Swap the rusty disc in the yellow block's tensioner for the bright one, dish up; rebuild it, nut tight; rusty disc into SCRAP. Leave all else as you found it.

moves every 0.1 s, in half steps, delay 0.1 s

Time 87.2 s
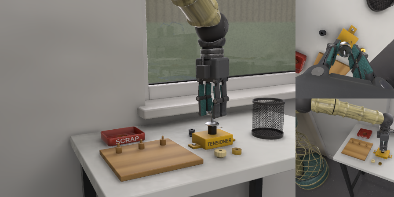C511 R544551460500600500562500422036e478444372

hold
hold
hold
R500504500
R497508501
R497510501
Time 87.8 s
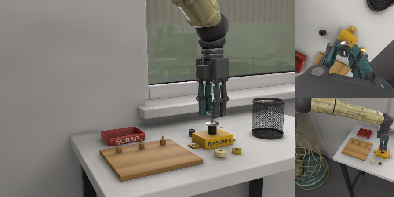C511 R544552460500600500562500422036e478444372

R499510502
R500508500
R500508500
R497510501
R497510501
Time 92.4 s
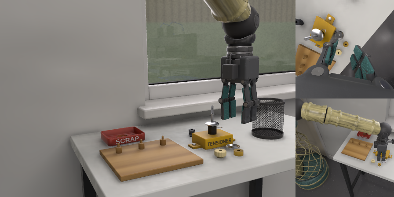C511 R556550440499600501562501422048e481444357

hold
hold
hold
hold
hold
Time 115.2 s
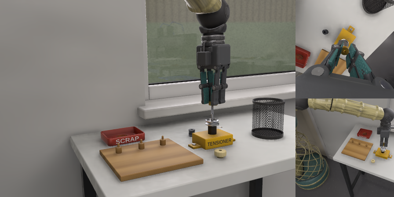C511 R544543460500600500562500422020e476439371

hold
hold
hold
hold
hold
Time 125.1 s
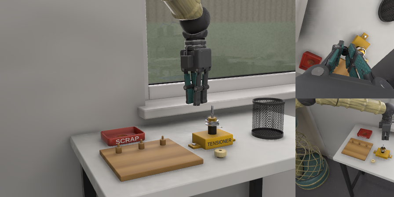C511 R536544474500600500563500422017e472441383

R536484432
R527498448
R516502467
R507504486
R502504494
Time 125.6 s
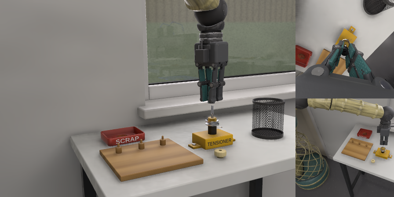C511 R543541460500600501563500422017e475438371

hold
hold
hold
hold
hold
R496498501
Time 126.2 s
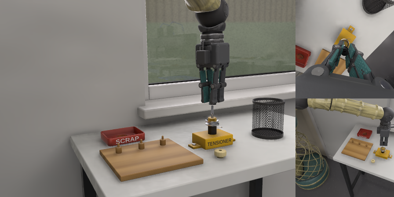C511 R544541460500600500563500422017e476439371

hold
hold
hold
R500502500
R500506500
R498510499
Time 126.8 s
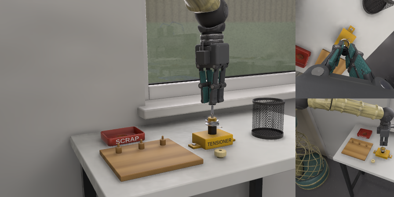C511 R544542460500600500563500422017e476439371

R497510501
R497508501
R497506501
R498508499
R498508499
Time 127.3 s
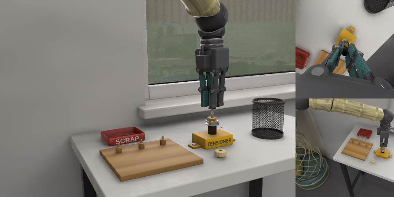C511 R544545460500600500563500422017e476440372

R498508499
R498508499
R498510499
R497510501
R497508501
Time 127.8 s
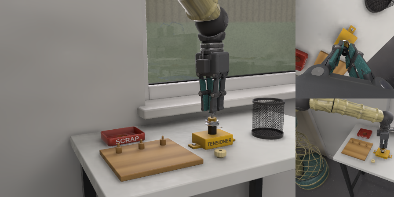C511 R544548460500600500563500422017e477441372

R498508499
R498508499
R498508499
R497508501
R497508501
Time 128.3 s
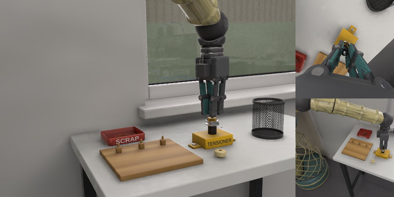C511 R544551460500600500563500422017e477443373

hold
hold
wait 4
R498500499500500500517
hold
hold
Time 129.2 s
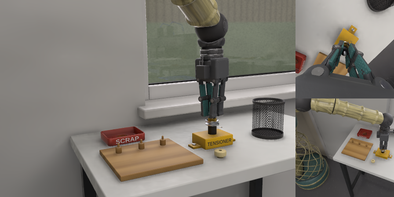C511 R544551460500600500563500422020e477443373

hold
hold
hold
R498480499500500500507
R498460499e498488487
R498438495
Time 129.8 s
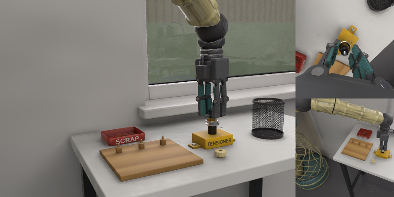C511 R544551460500600500563500422042e477443373

R497430484
R497446459
R495474435
R496500420
R498518421
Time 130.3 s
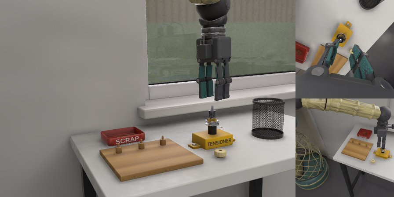C511 R543537452500600500563500422041e477435362

R498540434
R495556447
R495568465
R496574480
R499574491
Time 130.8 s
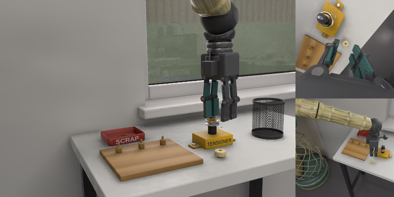C511 R543549436500600500563500422041e480436349

R499570497
R498548499
R498528499
R496512501
R496506501
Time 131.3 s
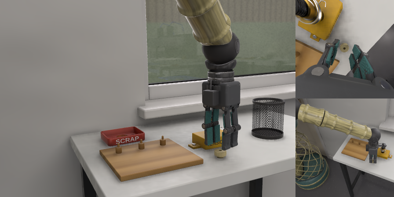C511 R544564434500600500563500422041e482443352

hold
hold
hold
hold
R498510499
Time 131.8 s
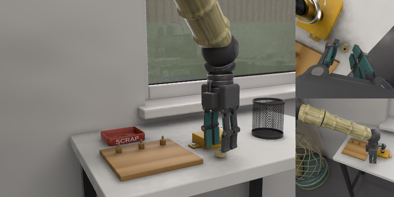C511 R543566434500600500563500422041e482444353

R498520499
R498522499
R497518501
R498510499
R498502499
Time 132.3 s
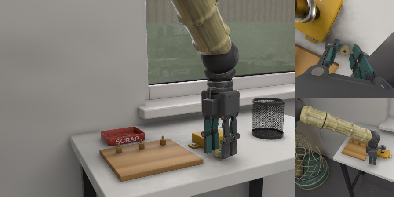C511 R543571434500600500563500422041e483446354

hold
R497498501500500500482
hold
hold
hold
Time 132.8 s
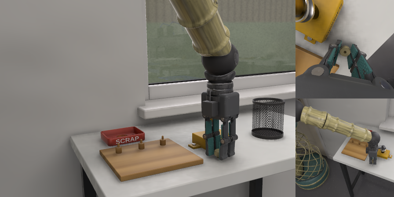C511 R543571434500600500563500422027e483446354

hold
hold
R498480499500500500495
R498462499
R497440503e493474483
R497426508e491470484
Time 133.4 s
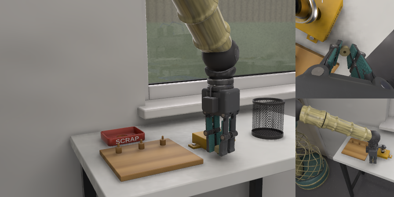C511 R543568434500600500563500422026e482444353

R497418514e488468492
R497420522e487470500
R498424535
R499434546
R500454561
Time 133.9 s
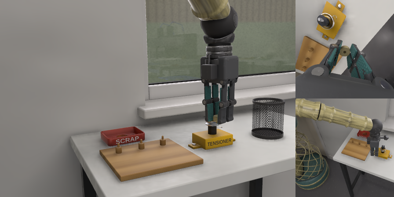C511 R543547439500600500563500422026e479436352

R500470572
R501488570
R503498565
R501502547
R498502529
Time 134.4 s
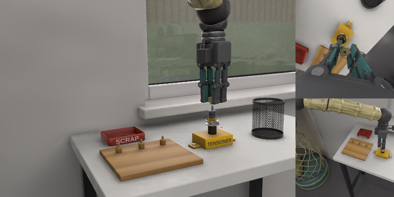C511 R543540456499600500563500422026e477438367

R497502514
R499502504
hold
hold
hold
